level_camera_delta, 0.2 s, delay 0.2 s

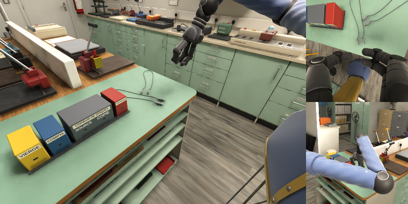R 120 289 686, -42 89 -17, 53 39 75, 22, tips 0 -23 159, 15 22 160, -15 22 160. Camera 512, 1 61 80, 100 -1 0

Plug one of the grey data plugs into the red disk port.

R483533491504493492493t500503500i500498500m500498500
